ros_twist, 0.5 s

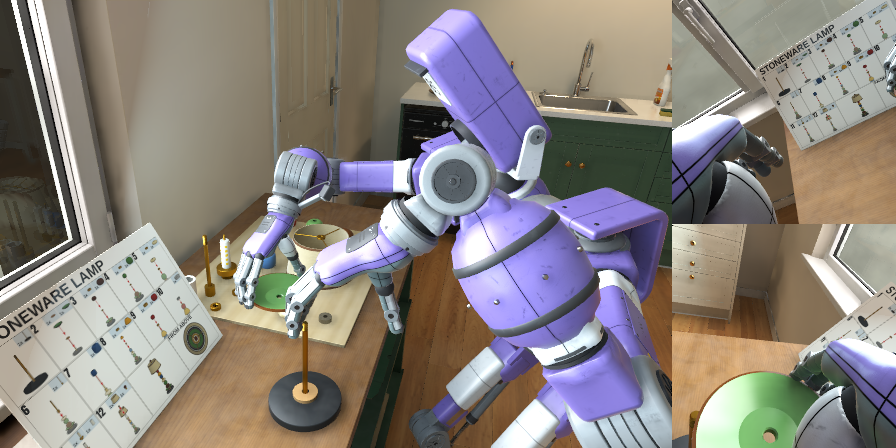R 510 -68 222, -11 24 -96, 90 43 0, 96, tips 15 -14 122, 21 114 120, 4 106 125, -13 106 122. L 493 229 362, 0 0 -100, -91 42 0, 96, tips 15 12 123, 21 -106 124, 4 -106 125, -13 -107 122. Base. Camera 675 669 722, -31 -84 -44, -94 34 3

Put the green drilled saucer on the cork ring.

right_twist: {linear: {x: -0.049, y: 0.102, z: -0.008}, angular: {x: 0.03, y: 0.04, z: 0.00}}
right_gripper: {position: 0.095}
right_thumb: {thumb_x: 0.000, thumb_y: 0.000, thumb_z: 0.000}
right_index: {index_x: 0.000, index_y: 0.000, index_z: 0.000}
right_middle: {middle_x: 0.000, middle_y: 0.000, middle_z: 0.000}
right_ring: {ring_x: 0.000, ring_y: 0.000, ring_z: 0.000}
left_twist: {linear: {x: 0.000, y: 0.000, z: 0.000}, angular: {x: 0.00, y: 0.00, z: 0.00}}
left_gripper: {position: 0.096}
left_thumb: {thumb_x: 0.000, thumb_y: 0.000, thumb_z: 0.000}
left_index: {index_x: 0.000, index_y: 0.000, index_z: 0.000}
left_middle: {middle_x: 0.000, middle_y: 0.000, middle_z: 0.000}
left_ring: {ring_x: 0.000, ring_y: 0.000, ring_z: 0.000}
cmd_vel: {linear: {x: 0.000, y: 0.000}, angular: {z: 0.000}}
